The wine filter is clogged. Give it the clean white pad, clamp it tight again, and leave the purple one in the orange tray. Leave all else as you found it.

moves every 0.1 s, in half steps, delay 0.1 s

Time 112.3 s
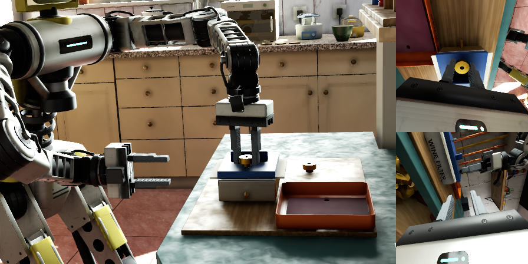C514 R480599581598500481500400501040e412570527 L521598581500600500415500553030e508532651

L500504500500610500500
L500504500500612500500
L500504500500612500500
L500504500500612500500
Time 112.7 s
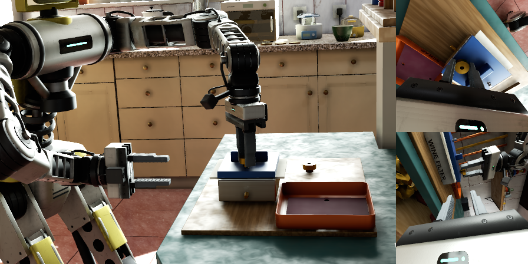C514 R480599581598500481500400501040e412570527 L521598581500600500481500598030e508533651

L500504500500612500500
L500504500500612500500
L500504500500612500500
L500504500500612500500
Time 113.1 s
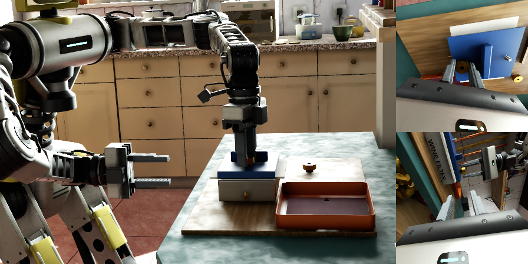C514 R480599581598500481500400501040e412570527 L521598581500600500568500574030e508534651

L500504500500612500500
L500504500500612500500
L500504500500612500500
L500504500500612500500
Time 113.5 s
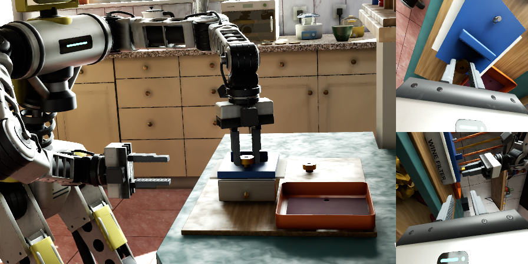C514 R480599581598500481500400501040e412570527 L521598581500600500600500510030e508535651

L500504500500612500500
L500504500500612500500
L500504500500612500500
L500504500500612500500
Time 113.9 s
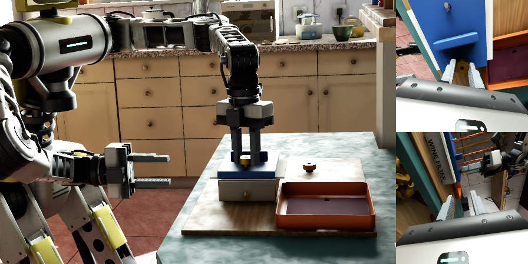C514 R480599581598500481500400501040e412570527 L521598581500600500574500433030e508536651

L500504500500612500500
L500504500500612500500
L500504500500612500500
L500504500500612500500
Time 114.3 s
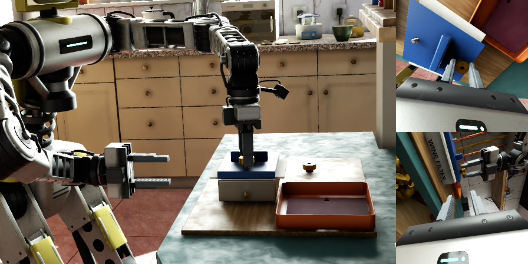C514 R480599581598500481500400501040e412570527 L521598581500600500500500400030e508536651

L500504500500612500500
L500504500500612500500
L500504500500604500512
L500504500500566500500
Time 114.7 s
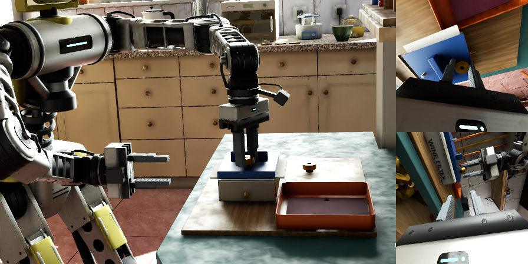C514 R480599581598500481500400501040e412570527 L521598581500600500427500432030e508537652

L500502500500524500500
L500500500500504500500
L500500500500494500500
L500500500500454500500
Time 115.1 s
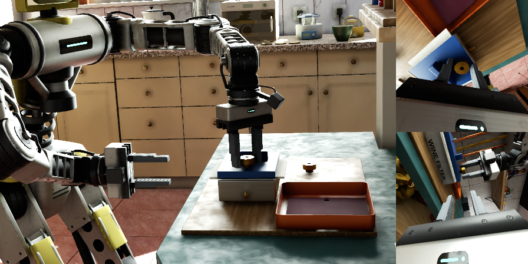C514 R480599581598500481500400501040e412570527 L521599581500600500415500447042e508537652

L499500501500412500500
L499500501500394500500
L501500501500390500500e501490499
L501498499500388500500
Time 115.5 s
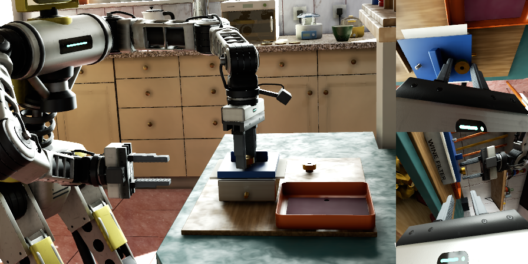C514 R480599581598500481500400501040e412570527 L521599581500600500463500407042e508537652

L501498499500388500500
L500500500500390500500
L500500500500390500500
R500500500 L500500500500390500500
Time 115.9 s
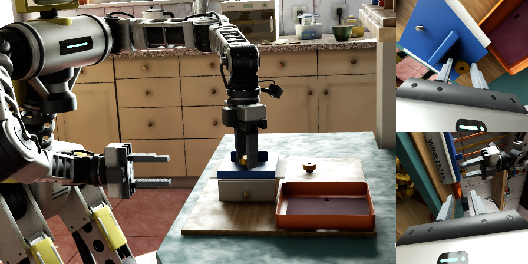C514 R480599581598500481500400501040e412571527 L521599581500600500545500411042e508535651

L500500500500390500500
L500500500499390499500
L500500500499390499500
L500500500500388500500
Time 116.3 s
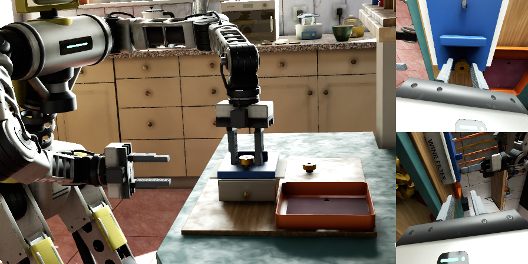C514 R480599581598500481500400501040e412571527 L521599581500600500596500473042e508535651

L500500500500388500500
L500500500500390500500
L500498500500390500500
L500498500500390500500
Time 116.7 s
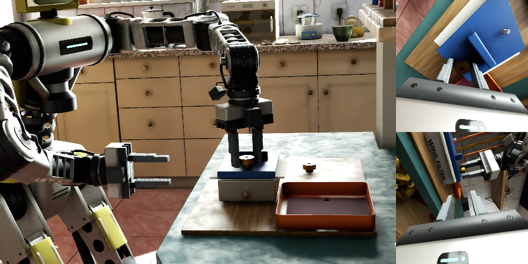C514 R480599581598500481500400501040e412571527 L521599581500600500584500554042e508535651

L500500500500390500500
L500500500500390500500
L500500500500388500500
L500500500500388500500
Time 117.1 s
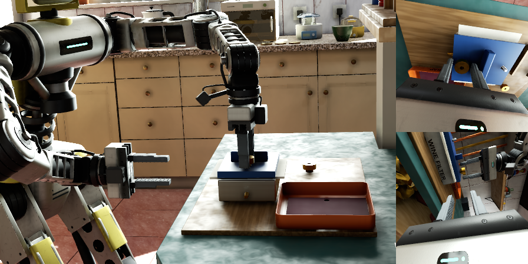C514 R480599581598500481500400501040e412571527 L521599581500600500517500599042e508534651

L500500500500390500500
L500500500500390500500
L499500499500390500500
L499500499500390500500
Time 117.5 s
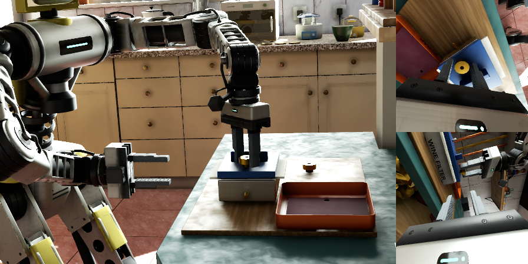C514 R480599581598500481500400501040e412571527 L521599581500600500438500579042e508533651

L500500500500398500500
L501500501500436500500
L500500500500476500500
L500500500
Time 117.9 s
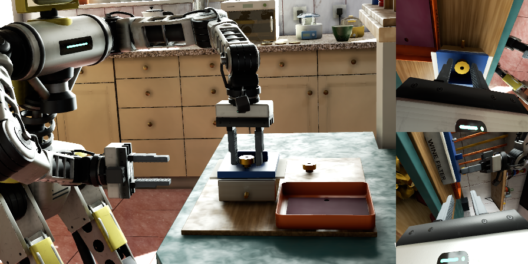C514 R480599581598500481500400501040e412571527 L521599581500600500405500530042e508533651

hold
L500500500500502500460
L500500500500500500460
L500500500500500500462
hold
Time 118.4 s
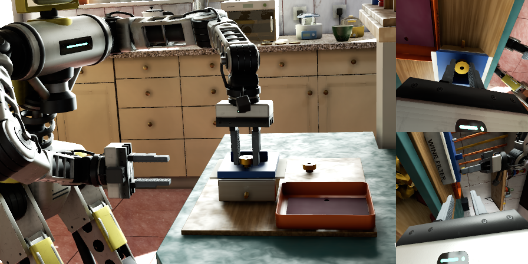C514 R480599581598500481500400501040e412571527 L521599581500600500405500530029e508533651

L500500500500508500500
L500500500500546500500
L500500500500588500500
L500500500500608500500
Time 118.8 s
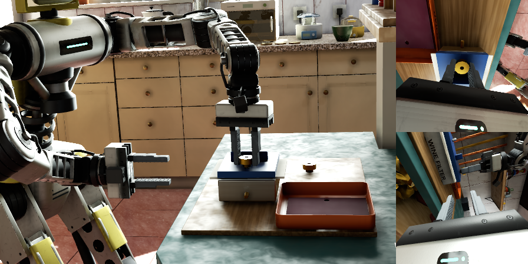C514 R480599581598500481500400501040e412571527 L521599581500600500410500544029e508533651

L500500500500610500500
L500500500500610500500
L500500500500610500500
L500500500500610500500
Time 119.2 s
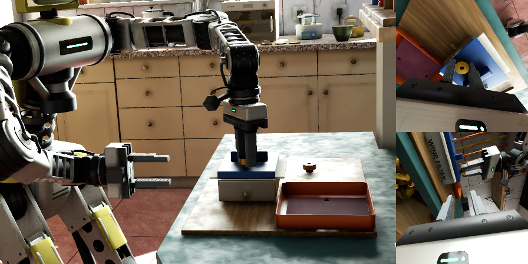C514 R480599581598500481500400501040e412571527 L521599581500600500470500595029e508534651

L500500500500612500500
L500500500500612500500
L500500500500610500500
L500500500500610500500
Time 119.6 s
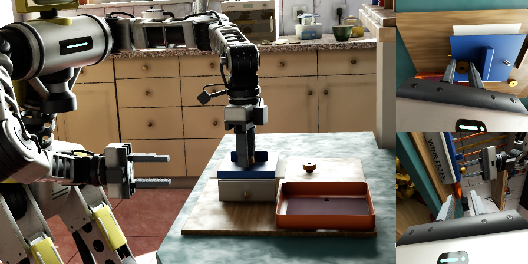C514 R480599581598500481500400501040e412571527 L521599581500600500551500586029e508535651

L500500500500610500500
L500500500500610500500e499494499
L500500500500612500500
L500500500500612500500
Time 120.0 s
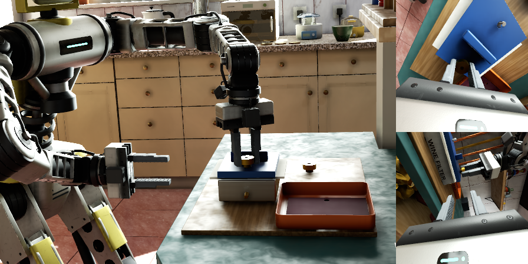C514 R480599581598500481500400501040e412570527 L521599581500600500598500520029e508535651

L500500500500610500500
L500500500500610500500
L500500500500612500500
L500500500500612500500
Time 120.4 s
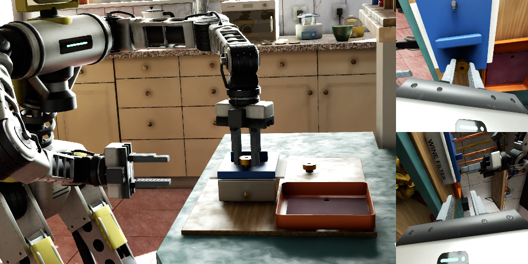C514 R480599581598500481501400501040e412570527 L521599581500600500581500441029e508535651

L500500500500610500500
L500500500500610500500
L500500500500610500500
L500500500500610500500
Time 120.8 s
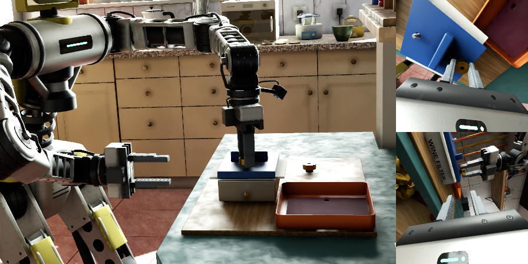C514 R480599581598500481501400501040e412570527 L521599581500600500510500401029e508536651

L500500500500612500500
L500500500500612500500
L500500500500604500513
L500500500500564500500
